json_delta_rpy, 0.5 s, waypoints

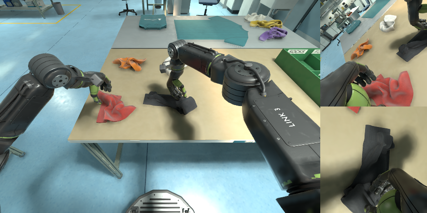R 568 -102 856, -43 -53 -73, 45 57 -68, 29, tips 15 25 124, 21 68 125, 4 68 125, -13 69 121, -27 71 110. L 483 229 947, 4 -1 -100, -97 22 -4, 54, tips 15 -12 124, 21 -81 125, 4 -81 125, -13 -82 122, -28 -84 109. Base. Head 0 50. Camera 101 2 1334, 64 0 -77, 0 -100 0

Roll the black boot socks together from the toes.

{"right": {"position": {"x": -1.4, "y": -6.7, "z": 24.6}, "rotation": {"roll": 11.6, "pitch": -7.9, "yaw": 1.8}, "grip": 0.37, "thumb": {"thumb_x": -0.1, "thumb_y": -4.1, "thumb_z": 0.0}, "index": {"index_x": 0.0, "index_y": 3.4, "index_z": 0.0}, "middle": {"middle_x": 0.0, "middle_y": 3.5, "middle_z": 0.0}, "ring": {"ring_x": 0.0, "ring_y": 3.4, "ring_z": 0.0}, "little": {"little_x": 0.0, "little_y": 3.5, "little_z": 0.0}}, "left": {"position": {"x": -0.1, "y": -0.7, "z": 0.2}, "rotation": {"roll": 0.1, "pitch": 0.0, "yaw": 0.0}, "thumb": {"thumb_x": 0.6, "thumb_y": 0.3, "thumb_z": 0.0}, "index": {"index_x": 0.0, "index_y": -0.2, "index_z": 0.0}, "middle": {"middle_x": 0.0, "middle_y": -0.1, "middle_z": 0.0}, "ring": {"ring_x": 0.0, "ring_y": -0.2, "ring_z": 0.0}, "little": {"little_x": 0.1, "little_y": -0.2, "little_z": 0.0}}, "base": {"forward": 0.1, "left": -0.1, "turn_left": 0.0}, "head": {"pan": -0.1, "tilt": 0.0}}
